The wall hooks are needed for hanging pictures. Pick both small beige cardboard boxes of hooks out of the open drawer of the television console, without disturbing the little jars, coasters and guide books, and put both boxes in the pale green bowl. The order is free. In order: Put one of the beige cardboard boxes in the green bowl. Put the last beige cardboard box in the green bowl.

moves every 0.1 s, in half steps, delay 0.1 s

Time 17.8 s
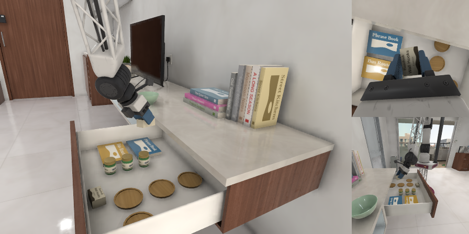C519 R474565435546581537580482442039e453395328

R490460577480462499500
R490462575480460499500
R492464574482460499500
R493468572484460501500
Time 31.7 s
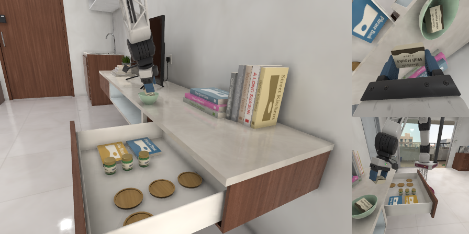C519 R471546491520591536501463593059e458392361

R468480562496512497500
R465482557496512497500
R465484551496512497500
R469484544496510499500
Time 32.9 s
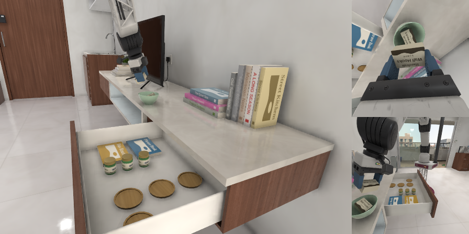C519 R459540510527592528512468594059e450400370

R502504502494500499500
R505510507490498500500
R509516509486496500500
R510518512484496499500
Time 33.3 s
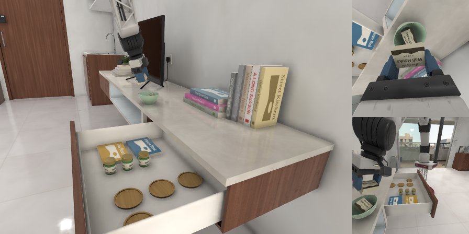C519 R460542511527594522511474596059e450403373

R510522514480496499500
R512528516478496498500
R512532516478496498500
R512534514480496499500
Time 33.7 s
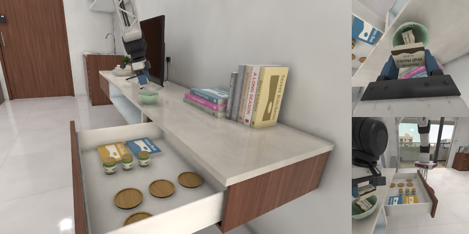C519 R462547514527596508508489599059e451412381

R510538512484496499500
R507542509488498500500
R503542507492500501500
R502540502
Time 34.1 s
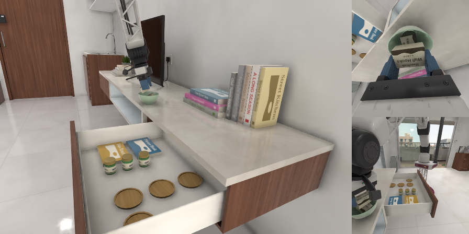C519 R464556516527596499506499600059e452421387

R502530500
R500522500500498500510
R500512500500498500507
R500506500500500500500
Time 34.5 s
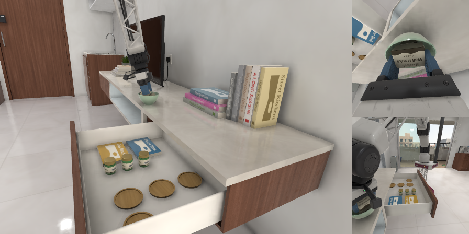C519 R464561516527596499505500600059e452424388

hold
hold
hold
R500482500
R498462500
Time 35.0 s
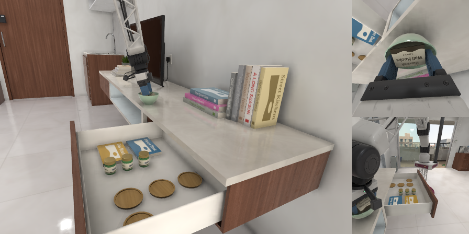C519 R464560516527596499506500600066e452423388

R494440497502500500500
R489432490506500499511
R477426480514498498500
R462432470521496497529
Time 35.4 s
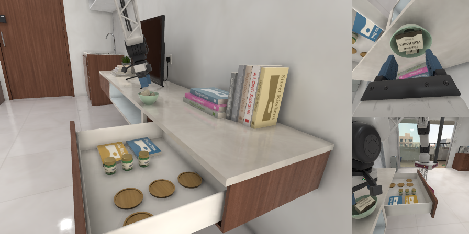C519 R461546514528596504505494600066e451412381

R455438464525496496500
R455444464525496496500
R461452467521498495500
R468462473517498497500
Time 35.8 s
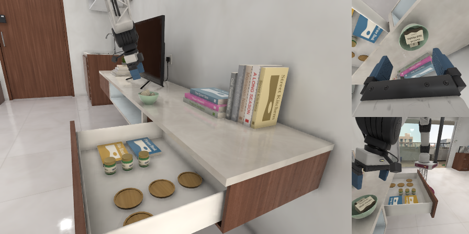C519 R453534507530593521502477597094e446398368

R475470482514498498500
R484482487510498500500e491472482
R493490493504500499500
hold
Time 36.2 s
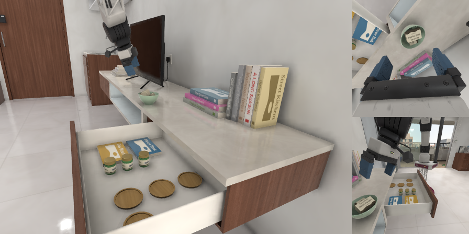C519 R449530504531591529501469595094e444392363

hold
hold
R500500500
hold
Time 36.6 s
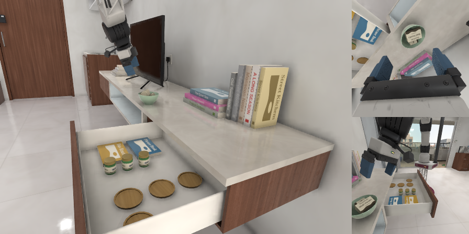C519 R449529504531591529501470595094e444392363

hold
hold
hold
hold
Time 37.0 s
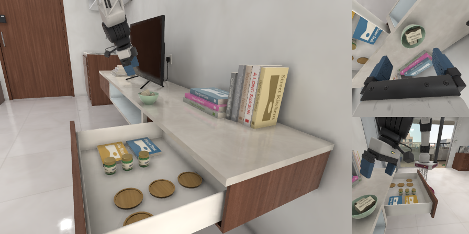C519 R449529504531591529501470595094e444392363

hold
hold
hold
hold
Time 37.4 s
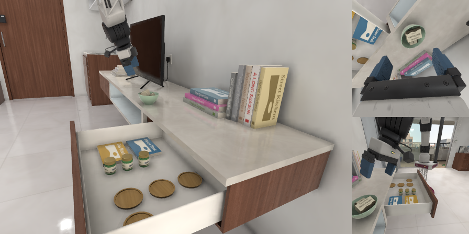C519 R449529504531591529501470595094e444392363

done
